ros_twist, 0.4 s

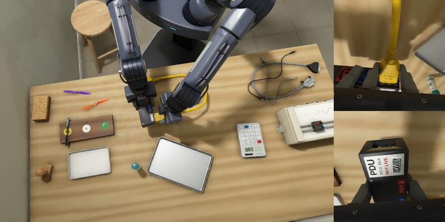R 593 162 88, 18 19 -97, -68 73 2, 56. L 602 247 97, 26 -28 -92, 72 69 0, 35. Camera 783 370 944, -24 -13 -96, -50 87 1

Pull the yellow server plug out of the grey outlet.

right_twist: {linear: {x: 0.000, y: -0.002, z: 0.001}, angular: {x: 0.00, y: 0.00, z: 0.00}}
right_gripper: {position: 0.046}
left_twist: {linear: {x: -0.004, y: 0.004, z: 0.000}, angular: {x: 0.02, y: 0.01, z: 0.01}}
left_gripper: {position: 0.025}
